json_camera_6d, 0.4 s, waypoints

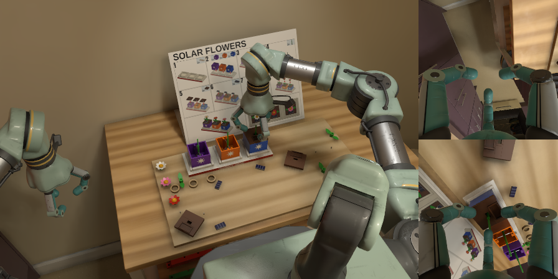R 140 -23 1056, 5 74 67, -68 52 -52, 48, tips 0 -32 133, 28 16 133, -28 16 133. L -344 144 844, 4 69 73, 82 -43 37, 42, tips 0 29 133, 25 -14 133, -25 -14 133. Base. Camera 847, -3 -69 -73
{"right": {"position": [0.140, -0.023, 1.056], "rotation": [0.729, 0.429, -0.533, -0.682, 0.517, -0.517], "gripper": 0.048, "thumb": [0.000, -0.032, 0.133], "index": [0.028, 0.016, 0.133], "middle": [-0.028, 0.016, 0.133]}, "left": {"position": [-0.344, 0.144, 0.844], "rotation": [-0.569, -0.584, 0.579, 0.821, -0.434, 0.370], "gripper": 0.042, "thumb": [0.000, 0.029, 0.133], "index": [0.025, -0.014, 0.133], "middle": [-0.025, -0.014, 0.133]}, "base": [0.000, 0.000, 0.000]}

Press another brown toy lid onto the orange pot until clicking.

{"right": {"position": [0.143, -0.030, 1.048], "rotation": [0.781, 0.389, -0.489, -0.623, 0.550, -0.556], "gripper": 0.052, "thumb": [0.000, -0.034, 0.136], "index": [0.032, 0.018, 0.139], "middle": [-0.032, 0.018, 0.139]}, "left": {"position": [-0.344, 0.144, 0.844], "rotation": [-0.569, -0.584, 0.578, 0.821, -0.434, 0.370], "gripper": 0.042, "thumb": [0.000, 0.029, 0.133], "index": [0.026, -0.015, 0.133], "middle": [-0.026, -0.015, 0.133]}, "base": [0.000, 0.000, 0.000]}
